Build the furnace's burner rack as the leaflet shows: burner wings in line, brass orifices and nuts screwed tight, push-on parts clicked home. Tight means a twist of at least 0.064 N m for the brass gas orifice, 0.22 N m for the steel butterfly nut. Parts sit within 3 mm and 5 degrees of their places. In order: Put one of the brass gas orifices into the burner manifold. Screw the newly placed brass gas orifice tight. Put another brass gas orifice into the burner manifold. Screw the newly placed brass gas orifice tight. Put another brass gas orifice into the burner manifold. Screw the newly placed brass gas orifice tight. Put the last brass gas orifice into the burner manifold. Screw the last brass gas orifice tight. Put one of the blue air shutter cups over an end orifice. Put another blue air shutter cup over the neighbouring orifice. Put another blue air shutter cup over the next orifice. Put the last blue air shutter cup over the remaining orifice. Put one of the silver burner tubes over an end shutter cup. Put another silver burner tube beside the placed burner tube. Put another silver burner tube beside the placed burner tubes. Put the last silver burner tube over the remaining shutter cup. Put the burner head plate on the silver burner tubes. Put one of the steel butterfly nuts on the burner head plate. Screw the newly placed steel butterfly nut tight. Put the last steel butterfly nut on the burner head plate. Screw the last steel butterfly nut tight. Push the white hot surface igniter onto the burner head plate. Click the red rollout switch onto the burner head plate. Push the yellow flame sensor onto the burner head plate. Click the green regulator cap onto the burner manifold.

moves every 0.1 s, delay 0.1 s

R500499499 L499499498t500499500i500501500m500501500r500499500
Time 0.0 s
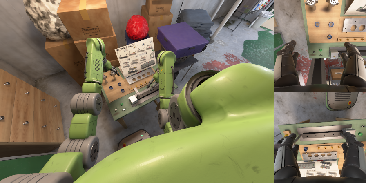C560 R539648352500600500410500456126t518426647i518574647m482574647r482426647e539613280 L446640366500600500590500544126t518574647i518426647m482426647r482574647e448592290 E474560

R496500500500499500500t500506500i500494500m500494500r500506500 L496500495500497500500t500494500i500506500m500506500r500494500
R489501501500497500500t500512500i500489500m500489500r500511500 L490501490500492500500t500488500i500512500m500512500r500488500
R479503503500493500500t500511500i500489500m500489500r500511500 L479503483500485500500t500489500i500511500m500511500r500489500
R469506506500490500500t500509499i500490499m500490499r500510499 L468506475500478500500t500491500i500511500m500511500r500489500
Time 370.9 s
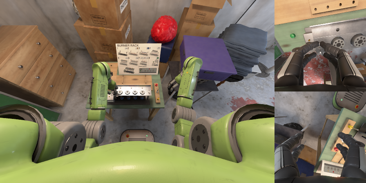C562 R582664352500600500406500466098t518443647i518556647m482556647r482443647e559620281 L452659338500600500598500483000t519506646i518489647m482481647r482518647e451612262 E500562

L499491500t500499499m500502500r500498500
L498486502500496500500m500504500r500496500
L498490501500476500500m500504500r500496500
L499496500500455500500t500505501i500499500m500505500r500496500
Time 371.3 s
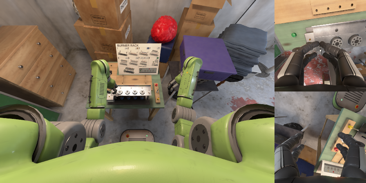C562 R582664353500600500406500466098t518443647i518556647m482556647r482443647e559620281 L451655339500600500600500498000t519505645i518490647m482485647r482514647e450610264 E500562

L500499499500445500500
L500500499500443500500t500505501
L500500499500444500500
L500500499500443500500e500505502
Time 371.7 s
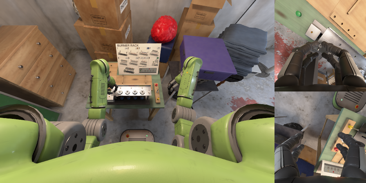C562 R582664352500600500406500466098t518443647i518556647m482556647r482443647e559620281 L451655339500600500568500574006t519511646i518489647m482488647r482512647e451615265 E500562

L500499499500443500500
L499500499500443500500e500501501
L499500499500443499500e500499501
L500499499500443499500e500499501
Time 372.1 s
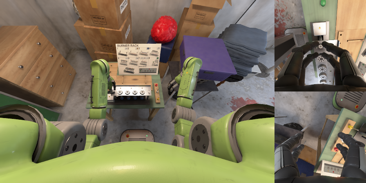C562 R582664353500600500406500466098t518443647i518556647m482556647r482443647e559620281 L451656339500600500487500599006t519511646i518489647m482488647r482512647e451617265 E500562

L500499499500443500500e500500501
L500500499500443500500e500500501
L500500499500444500500e500500501
L499501499500446500500e500500500
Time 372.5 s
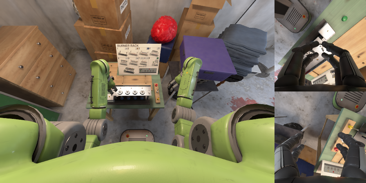C562 R582664352500600500406500466098t518443647i518556647m482556647r482443647e559620281 L451656339500600500416500555006t519511646i518489647m482488647r482512647e451617265 E500562

L499508499500459500500
L500514499500479499500
L500511499500511499500
L499504499500538500500
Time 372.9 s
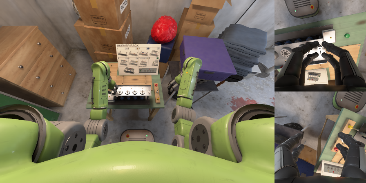C562 R582664352500600500406500466098t518443647i518556647m482556647r482443647e559620281 L451660339501600500404500529007t519511646i518488647m482488647r482512647e451619265 E500562

L499500499500550501500
L500500499500552500500
L500500499501552500500i500502499r500498500
L500499499501552500500
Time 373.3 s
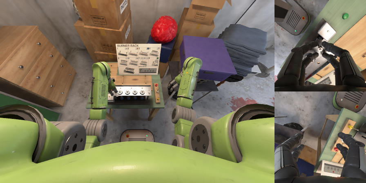C562 R582664352500600500406500466098t518443647i518556647m482556647r482443647e559620281 L451660339500600500452500588008t519511646i518487647m482488647r482514647e451615264 E500562

L500499498500552500500r500497499e500498500
L500500498500552500500i500502499r500496499
L500500499500552500500r500495498
L500499499501552500500i500501500
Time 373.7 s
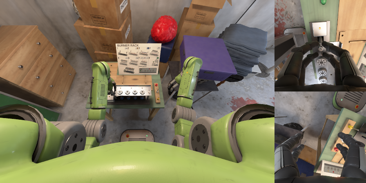C562 R582664352500600500406500465098t518443647i518556647m482556647r482443647e559620281 L451660339500600500528500596007t519511646i518489646m482488647r482513647e451612264 E500562

L500500498501552500500i500501500r500495498
L500500498500552500500i500500501r500495498
L500499498500552500500i500499500
L499499499501552500500i500499500r500495498
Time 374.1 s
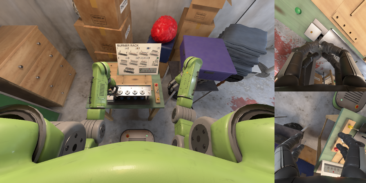C562 R582664352500600500406500466098t518443647i518556647m482556647r482443647e559620281 L452660339500600500588500547007t519511646i518488647m482488647r482513647e450609263 E500562

L499500499501552500500i500500499r500495498
L499500499500548500500i500501499
L499499499500530500500
L499499499500511500500i500502500
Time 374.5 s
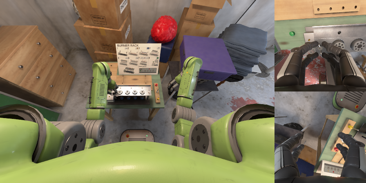C562 R582664352500600500406500466098t518443647i518556647m482556647r482443647e559620281 L452660339500600500599500484008t519511646i518487647m482488647r482511646e451609263 E500562

hold
hold
hold
Li500502499r500496499
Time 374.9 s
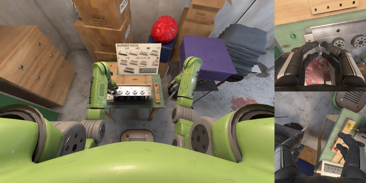C562 R582664353500600500406500466098t518443647i518556647m482556647r482443647e559620281 L451660339500600500598500482007t519511646i518488647m482488647r482511646e450609263 E500562

hold
L498500500
hold
L499499499
